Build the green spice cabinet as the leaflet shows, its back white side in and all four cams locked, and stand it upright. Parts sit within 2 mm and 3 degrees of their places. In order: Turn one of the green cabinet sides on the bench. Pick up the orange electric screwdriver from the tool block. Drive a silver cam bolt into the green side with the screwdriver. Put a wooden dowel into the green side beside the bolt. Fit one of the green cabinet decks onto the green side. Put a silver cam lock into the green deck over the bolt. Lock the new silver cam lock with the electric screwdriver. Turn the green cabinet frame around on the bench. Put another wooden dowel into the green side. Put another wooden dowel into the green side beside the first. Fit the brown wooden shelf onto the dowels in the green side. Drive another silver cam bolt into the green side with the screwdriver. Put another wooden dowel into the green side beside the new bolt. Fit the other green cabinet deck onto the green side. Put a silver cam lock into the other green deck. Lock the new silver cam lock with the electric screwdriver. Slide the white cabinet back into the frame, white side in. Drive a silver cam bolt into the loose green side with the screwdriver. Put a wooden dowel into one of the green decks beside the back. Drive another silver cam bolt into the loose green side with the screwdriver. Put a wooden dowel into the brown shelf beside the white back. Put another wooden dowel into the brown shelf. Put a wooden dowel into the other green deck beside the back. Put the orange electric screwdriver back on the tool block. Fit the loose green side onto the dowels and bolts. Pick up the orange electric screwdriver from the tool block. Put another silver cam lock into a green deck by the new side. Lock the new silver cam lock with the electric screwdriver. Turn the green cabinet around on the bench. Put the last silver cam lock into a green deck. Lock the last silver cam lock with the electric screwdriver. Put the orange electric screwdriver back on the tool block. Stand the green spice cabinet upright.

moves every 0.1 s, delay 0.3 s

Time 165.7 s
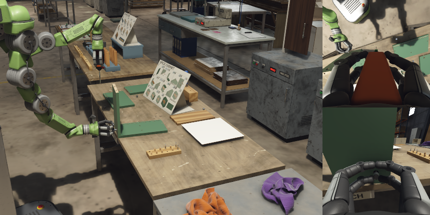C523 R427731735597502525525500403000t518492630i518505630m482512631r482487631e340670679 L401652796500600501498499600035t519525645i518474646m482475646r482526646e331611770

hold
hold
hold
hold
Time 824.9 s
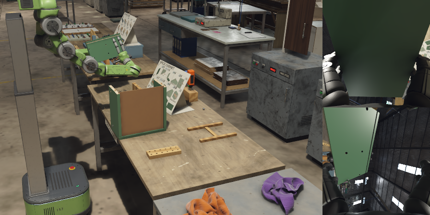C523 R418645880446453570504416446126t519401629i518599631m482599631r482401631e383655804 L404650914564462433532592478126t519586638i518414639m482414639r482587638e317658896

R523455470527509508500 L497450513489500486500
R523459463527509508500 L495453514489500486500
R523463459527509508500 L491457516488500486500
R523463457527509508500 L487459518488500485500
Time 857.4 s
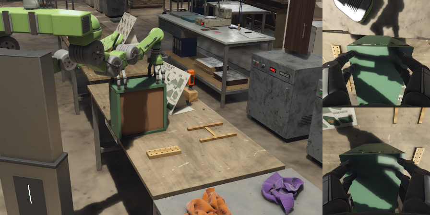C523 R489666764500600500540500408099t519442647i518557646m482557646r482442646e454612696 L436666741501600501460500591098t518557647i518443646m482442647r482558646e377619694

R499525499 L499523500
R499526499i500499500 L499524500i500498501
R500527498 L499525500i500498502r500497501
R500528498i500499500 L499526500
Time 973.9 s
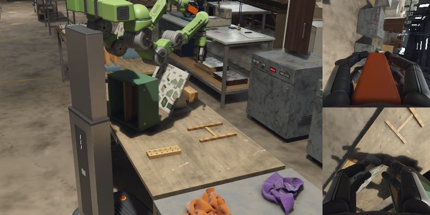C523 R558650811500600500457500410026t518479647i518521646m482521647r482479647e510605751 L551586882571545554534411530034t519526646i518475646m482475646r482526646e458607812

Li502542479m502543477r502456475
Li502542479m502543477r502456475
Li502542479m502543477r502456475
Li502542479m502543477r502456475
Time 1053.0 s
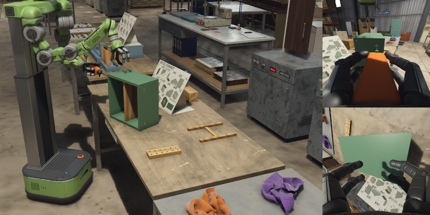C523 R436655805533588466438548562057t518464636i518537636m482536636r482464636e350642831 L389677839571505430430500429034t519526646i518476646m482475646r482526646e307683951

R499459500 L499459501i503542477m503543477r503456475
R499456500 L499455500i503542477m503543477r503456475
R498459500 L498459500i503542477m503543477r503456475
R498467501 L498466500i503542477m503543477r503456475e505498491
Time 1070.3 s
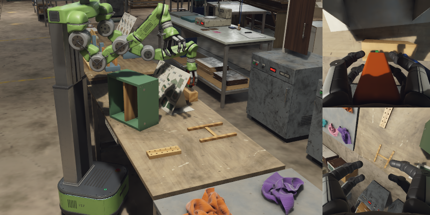C523 R518625752533588465438548562057t518464636i518537636m482536636r482464636e437619777 L550710882501600499462501592056t519537646i518465646m482465646r482536646e472656879

L498479499
L498469499
L498462499500500501500
L498459500
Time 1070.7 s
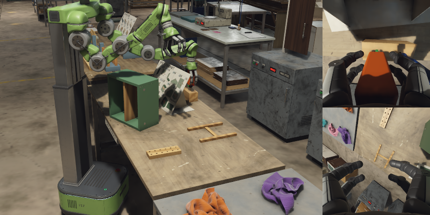C523 R518625752533588465438548562057t518464636i518537636m482536636r482464636e437619777 L550708882501600499462501593058t519537646i518463646m482463646r482537646e472656880

L498461500
L498467500
L498476499
L498485499
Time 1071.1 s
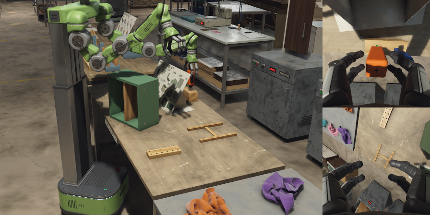C523 R518625752533588465438548562057t518464636i518537636m482536636r482464636e437619777 L549693882500600499462501592058t519537646i518463646m482463646r482537646e474650880

L498492499
hold
hold
hold
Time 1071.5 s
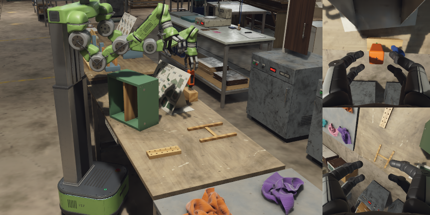C523 R518625752533588465438548562057t518464636i518537636m482536636r482464636e437619777 L549683882500600499462501592058t519537646i518463646m482463646r482537646e476644880

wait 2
L499493501500500498500t500495500i500505500m500505500r500495500
L501486502501501495500
L503476504502503491500t500499500i500502500m500501500r500498500
L506466506503504488500t500492498i500512498m500512498r500488498
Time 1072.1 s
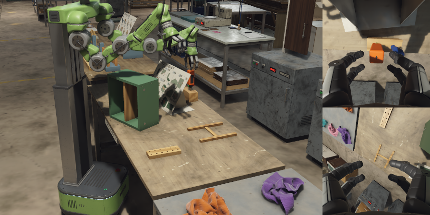C523 R518625752533588465438548562057t518464636i518537636m482536636r482464636e437619777 L550682882500600499462501593058t519537647i518463646m482463646r482537646e476643880

L508459507503504486500t500499500i500501500m500501500r500499500
L509456508503504484500t500494499i500507499m500507499r500493499
L510454508504504483500t500503501i500496501m500496501r500504501
L510455508504504484500
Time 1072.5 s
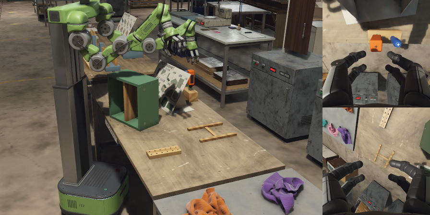C523 R518625752533588465438548562057t518464636i518537636m482536636r482464636e437619777 L553670885515599502466503594043t519530646i518471646m482471646r482529646e474643880

L510455508504504484500t500503501
L510456509504504483500
L510455509504504483500i500499500r500501500
L510456508504504483500
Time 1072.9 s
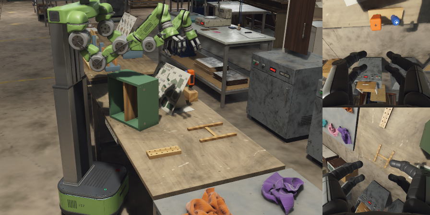C523 R518625752533588465438548562057t518464636i518537636m482536636r482464636e437619777 L559650888539592505473506596046t519532646i518470646m482469646r482530646e474641881

L509459507504504484500
L508463507503504486500
L505473505502503490500
L502483502502502494500
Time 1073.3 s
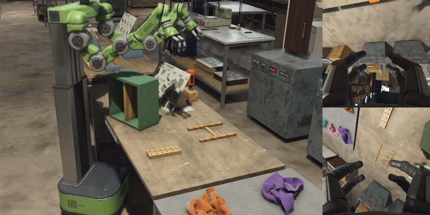C523 R518625752533588465438548562057t518464636i518537636m482536636r482464636e437619777 L565631892561579507481506598048t519532647i518468646m482468646r482531646e475640883

L500492500501501497500
hold
hold
L498499499
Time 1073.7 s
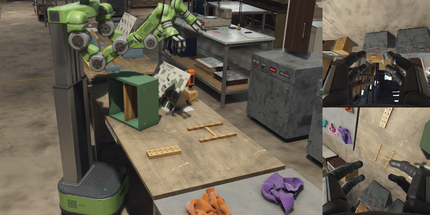C523 R518625752533588465438548562057t518464636i518537636m482536636r482464636e437619777 L568621895571570507486505599048t519532647i518468646m482468646r482532646e476638885

hold
B497496500
B492490500
B487483500
B482477500
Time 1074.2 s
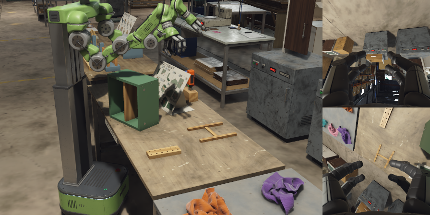C523 R518625752533588465438548562057t518464636i518537636m482536636r482464636e437619777 L568621894571570507486505599048t519532647i518468646m482468646r482532646e476638885

B477470500
Le497498499 B472464500
B468459500
B465456500
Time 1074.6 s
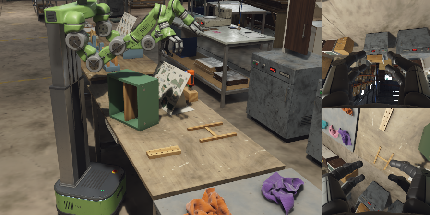C523 R513625747533588465438548562057t518464636i518537636m482536636r482464636e430619772 L562621890571570507486505599048t519532647i518468646m482468646r482532646e469638880

B462452500
B459449500
B458447500
B458447500
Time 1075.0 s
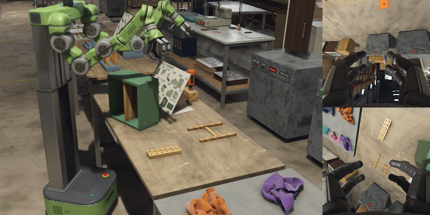C523 R494625733533588465438548562057t518464636i518537636m482536636r482464636e413619758 L544621875571570507486505599048t519532647i518468646m482468646r482532646e451637866

B458446500
B458446500
B459448500
B461451500
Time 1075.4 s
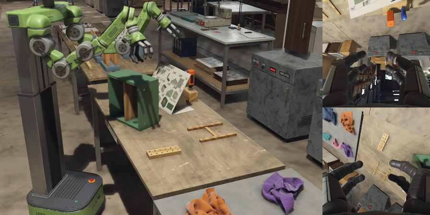C523 R471625715533588465438548562057t518464636i518537636m482536636r482464636e390619740 L520621858571570507486505599048t519532647i518468646m482468646r482532646e428638848

B464454500
B467458500
B471463500
B475469500
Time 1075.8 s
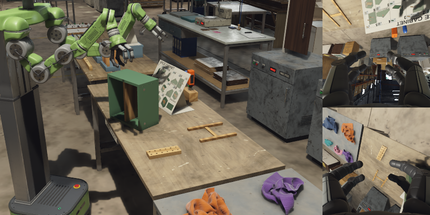C523 R448625697533588466438548562057t518464636i518537636m482536636r482464636e367619722 L497621839571570507486505599048t519532647i518468646m482468646r482532646e405638830

B480475500
B485481500
B491488500
B496494500
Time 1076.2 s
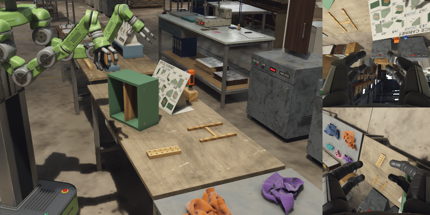C523 R430625683534588466438548562057t518464636i518537636m482536636r482464636e350619709 L480620826571570507486505599048t519532647i518468646m482468646r482532646e388637817

hold
hold
hold
hold
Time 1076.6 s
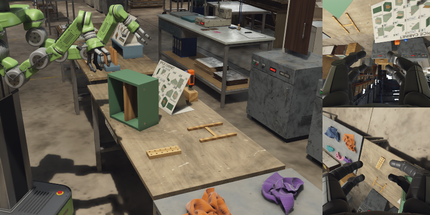C523 R425625678533588466438548562057t518464636i518537636m482536636r482464636e344619704 L474620821571570507486505599048t519532647i518468646m482468646r482532646e382637812

hold
hold
hold
hold
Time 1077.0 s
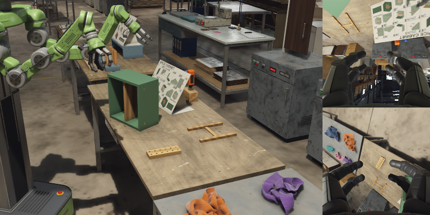C523 R426625680533588465438548562057t518464636i518537636m482536636r482464636e344619705 L475621822571570507486505599048t519532647i518468646m482468646r482532646e382638812

hold
hold
hold
hold
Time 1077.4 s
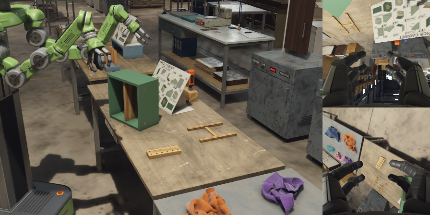C523 R425625679533588466438548562057t518464636i518537636m482536636r482464636e344619704 L474621822571570507486505599048t519532647i518468646m482468646r482532646e382638812

L497502493504501501500
L498508484509503502500
L500518470516506504500
L500526458523508505500
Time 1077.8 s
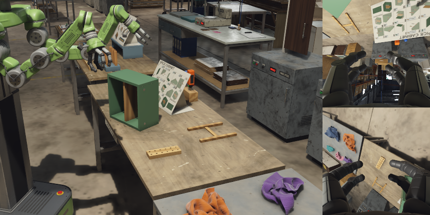C523 R425625679533588465438548562057t518464636i518537636m482536636r482464636e344619705 L475621822571570507486505599048t519532647i518468646m482468646r482532646e382638812

L498529452526508506500
L496527451527509506500
L493523453527509505500
L490520454527509504500
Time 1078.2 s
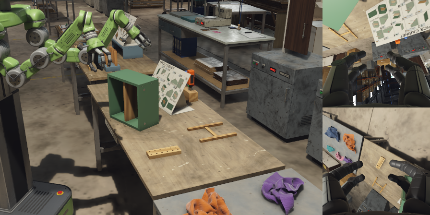C523 R425625679533588465438548562057t518464636i518537636m482536636r482464636e344619704 L475629811568571517495481598048t519532647i518468646m482468646r482532646e381642801

L487516453527510503500
L484513454527510502500
L482511454527510502500
L481509453527510502500
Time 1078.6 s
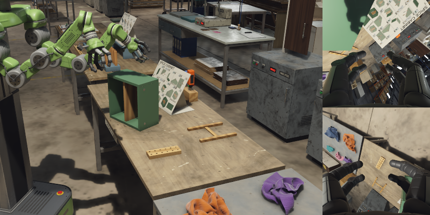C523 R425625679533588465438548562057t518464636i518537636m482536636r482464636e344619705 L472639790567565537510443582048t519532647i518468646m482468646r482532646e374649784

L478505453527509501500
L474503453527509500500
L470500452527509498500
L467497452527509497500
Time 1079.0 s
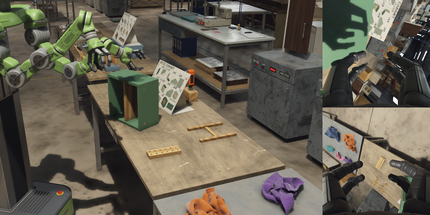C523 R425625679533588465438548562057t518464636i518537636m482536636r482464636e344619705 L465644770572549550523416549048t519532647i518468646m482468646r482532646e364656771

L466497454527509497500
L468500457527508498500
L474511469526506502500
L481523484525504506500
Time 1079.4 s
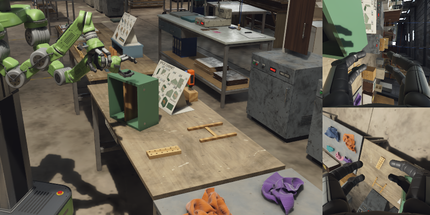C523 R425625679533588466438548562057t518464636i518537636m482536636r482464636e344619705 L453643748580525554525403507048t519532647i518468646m482468646r482532646e352662762

L488538502524500510500
L493549515524497514500
L495554523523495515500
L494555526522494516500
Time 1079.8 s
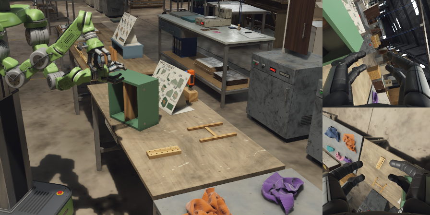C523 R425625679533588466438548562057t518464636i518537636m482536636r482464636e344619704 L441648734585506552527410467048t519532647i518468646m482468646r482532646e343668759

L491553528522494516500
L489552529522495517500
L487551531521495517500
L485549532521494516500
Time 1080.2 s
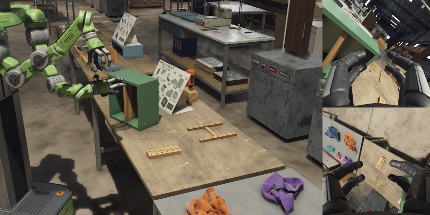C523 R425625679533588466438548562057t518464636i518537636m482536636r482464636e344619704 L439671742581504559547435440048t519532647i518468646m482468646r482532646e339674765

L484546531520495516500
L484541530518495515500
L488529523513496511500
L492517513508498507500
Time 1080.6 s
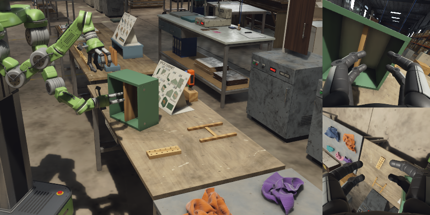C523 R425625679533588466438548562057t518464636i518537636m482536636r482464636e344619704 L433693756575502567564472429048t519532647i518468646m482468646r482532646e336680772

L496508506504499503500
hold
hold
hold
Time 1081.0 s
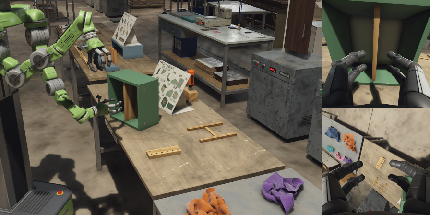C523 R425625679533588466438548562057t518464636i518537636m482536636r482464636e344619704 L428707765571500571571499429048t519532647i518468646m482468646r482532646e334683775

hold
hold
L500499501
hold
hold
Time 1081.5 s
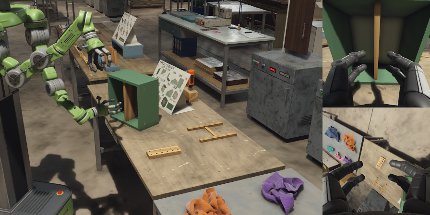C523 R425625679533588466438548562057t518464636i518537636m482536636r482464636e344619704 L428708766570500571571500430048t519532647i518468646m482468646r482532646e334683775

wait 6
R499499502
hold
hold
hold
L503499505
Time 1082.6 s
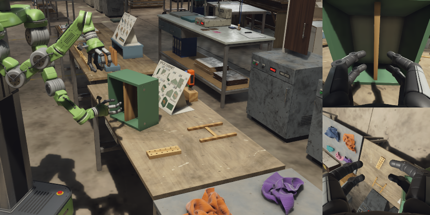C523 R425625679533588466438548562057t518464636i518537636m482536636r482464636e344619705 L428708766570500571571500430048t519532647i518468646m482468646r482532646e334683775

L508499510
L513499516
L517498521
L520498524
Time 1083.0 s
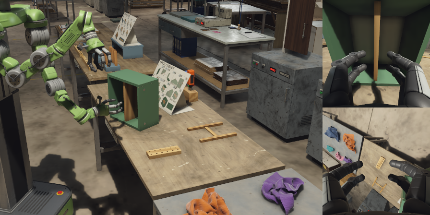C523 R425625679533588466438548562057t518464636i518537636m482536636r482464636e344619705 L430708767570500571571500430048t519532647i518468646m482468646r482532646e335683776

L521499523500501500500
L520500522
L520499522
L521499522
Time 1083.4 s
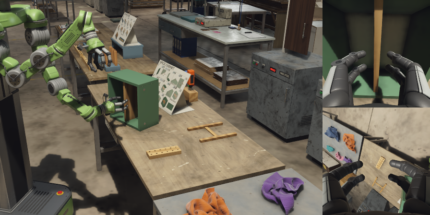C523 R425625679533588466438548562057t518464636i518537636m482536636r482464636e344619705 L438707776570500571571500430048t519532647i518468646m482468646r482532646e337683779

L520499522
L515499517
L509499511
L503499506
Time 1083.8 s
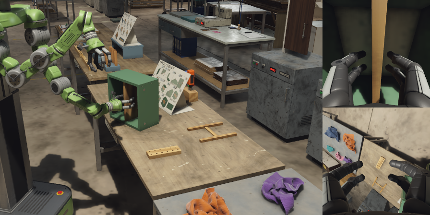C523 R425625679533588466438548562057t518464636i518537636m482536636r482464636e344619705 L448707786571500571571500429048t519532647i518468646m482468646r482532646e341683781

L500499502
hold
Lt500497500i500503500m500502500r500498500
Lt500495500i500505500m500505500r500495500
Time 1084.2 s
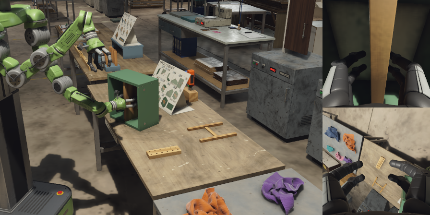C523 R425625679533588466438548562057t518464636i518537636m482536636r482464636e344619705 L452707790571500571571500429048t519532647i518468646m482468646r482532646e344682783

Lt500495500
Lt500495500i500505500m500505500r500495500
Lt500495500i500505500m500505500r500495500
Lt500495500i500505500m500504500r500495500
